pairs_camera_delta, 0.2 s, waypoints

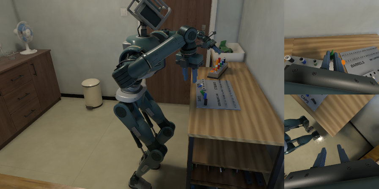R 218 -71 940, 18 82 55, 70 29 -65, 36. L 625 -346 1677, 68 70 -20, -60 38 -70, 12. Base. Camera 1486, -5 -89 -45

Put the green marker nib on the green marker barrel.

R: position x=+0 y=+0 z=+0 rotation rx=+0.0 ry=+0.0 rz=+0.0 | L: position x=+14 y=-8 z=+17 rotation rx=-6.6 ry=+8.6 rz=-4.9 grip=-12 | base forward=+0 left=+0 turn_left=+0.0
